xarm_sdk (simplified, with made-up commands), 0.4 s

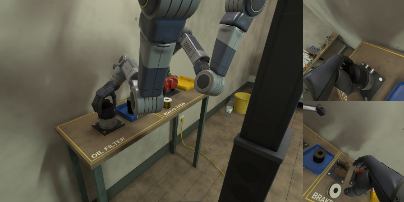R 450 -203 219, 0 0 -100, 100 2 0, 77, tips 15 1 125, 21 93 126, 4 93 126, -13 92 122, -28 94 108. L 502 134 101, 0 0 -100, -32 -95 0, 63, tips 17 -9 125, 21 -87 125, 4 -88 125, -13 -82 122, -27 -83 109. Base. Camera -158 505 496, 62 -65 -44, -72 -70 0
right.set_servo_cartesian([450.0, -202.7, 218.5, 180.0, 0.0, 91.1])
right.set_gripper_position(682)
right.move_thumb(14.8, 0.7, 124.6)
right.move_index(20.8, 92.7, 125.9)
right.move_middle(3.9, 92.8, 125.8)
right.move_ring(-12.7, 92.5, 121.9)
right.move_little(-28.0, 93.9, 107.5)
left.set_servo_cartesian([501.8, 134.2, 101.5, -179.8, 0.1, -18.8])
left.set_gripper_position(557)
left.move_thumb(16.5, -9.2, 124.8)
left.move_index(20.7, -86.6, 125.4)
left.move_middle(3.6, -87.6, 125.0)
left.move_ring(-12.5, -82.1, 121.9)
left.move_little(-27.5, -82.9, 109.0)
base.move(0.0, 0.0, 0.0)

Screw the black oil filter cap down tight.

right.set_servo_cartesian([450.4, -202.0, 218.5, 180.0, 0.0, 91.1])
right.set_gripper_position(683)
right.move_thumb(15.2, 0.2, 124.6)
right.move_index(20.9, 92.9, 125.9)
right.move_middle(3.9, 93.0, 125.8)
right.move_ring(-12.6, 92.2, 121.8)
right.move_little(-27.9, 93.9, 107.6)
left.set_servo_cartesian([499.5, 135.3, 100.9, -180.1, 0.2, -65.3])
left.set_gripper_position(427)
left.move_thumb(19.0, -61.6, 107.6)
left.move_index(19.9, -53.6, 119.4)
left.move_middle(4.7, -68.7, 121.8)
left.move_ring(-12.5, -74.7, 120.9)
left.move_little(-27.5, -81.6, 108.9)
base.move(0.0, 0.1, 0.0)
